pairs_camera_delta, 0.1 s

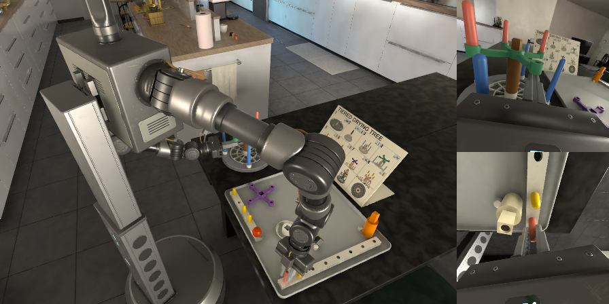R 188 399 911, -15 85 50, 63 47 -61, 13. L 31 -41 1343, 98 -17 13, 21 62 -76, 0. Base. Camera 1753, -5 -77 -64

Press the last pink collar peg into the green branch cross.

R: position x=-3 y=-20 z=-13 rotation rx=+0.2 ry=+0.0 rz=+0.0 grip=-13 | L: position x=+0 y=+0 z=+0 grip=+1 | base forward=+0 left=+0 turn_left=+0.0
